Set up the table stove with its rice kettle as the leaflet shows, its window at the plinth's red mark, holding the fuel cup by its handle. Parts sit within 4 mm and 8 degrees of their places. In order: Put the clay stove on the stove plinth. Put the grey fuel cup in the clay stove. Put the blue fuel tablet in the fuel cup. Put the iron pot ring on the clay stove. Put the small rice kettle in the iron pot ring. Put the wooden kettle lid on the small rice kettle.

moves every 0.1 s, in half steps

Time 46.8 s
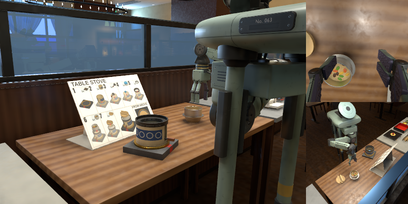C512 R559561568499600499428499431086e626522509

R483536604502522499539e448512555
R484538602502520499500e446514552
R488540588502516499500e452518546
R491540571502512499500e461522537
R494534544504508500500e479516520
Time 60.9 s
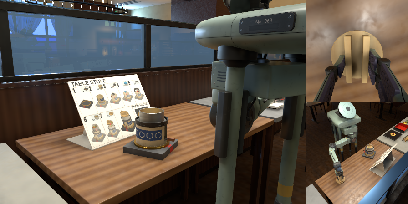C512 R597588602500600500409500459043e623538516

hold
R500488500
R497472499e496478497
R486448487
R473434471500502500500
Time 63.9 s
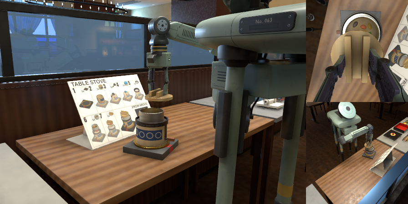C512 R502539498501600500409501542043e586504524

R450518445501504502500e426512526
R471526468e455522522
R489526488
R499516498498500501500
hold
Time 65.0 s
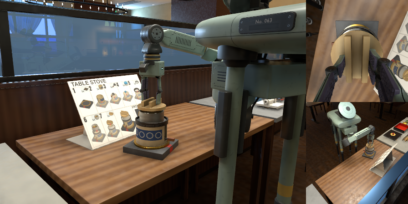C512 R497547492500600500410500543043e576508529

R500514500
R500512500
hold
R500502500
hold
hold
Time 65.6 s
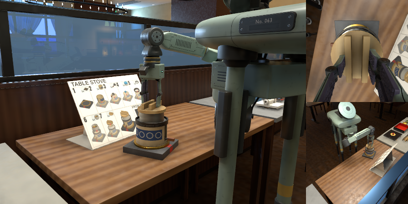C512 R497549492500600500410500543043e576509529

R500500500500500500523
hold
hold
hold
hold
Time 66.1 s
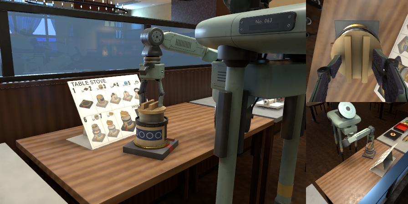C512 R497549492500600500410500543066e576509529

hold
R500494500
R500484500
R500464500
R500440500
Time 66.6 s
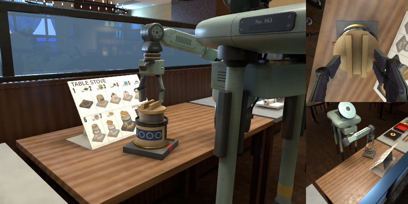C512 R497544492500600500410500543066e576508529

R500426500
R500428500
R500442500
R500462500
R500478500
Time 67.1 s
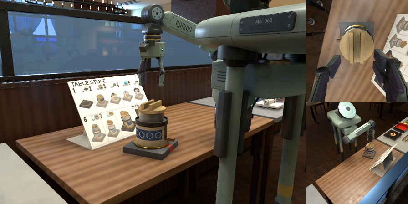C512 R497529492499600500410499543066e574502525

hold
hold
hold
hold
hold
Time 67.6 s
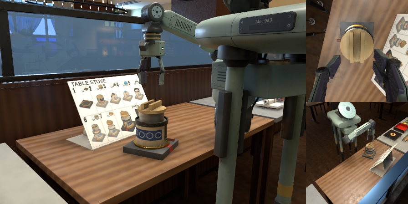C512 R497528492500600500410500543066e574501525

hold
hold
hold
hold
hold
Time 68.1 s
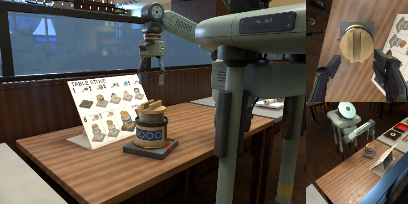C512 R497528492500600500410500543066e574501525

done
